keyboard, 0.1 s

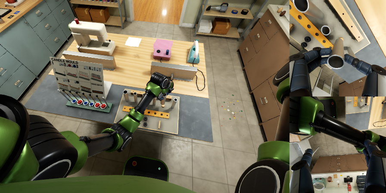R 372 182 66, 0 100 0, 18 0 98, 126, tips 0 -75 146, 12 74 147, -12 74 147. L 131 736 443, -1 100 -1, 83 1 55, 25, tips 0 21 128, 12 -21 131, -12 -21 131. Base. Head 10 59. Camera 1769, 0 86 52, 100 0 0

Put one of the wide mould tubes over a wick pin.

L> a23 r12 s5 q3 x15
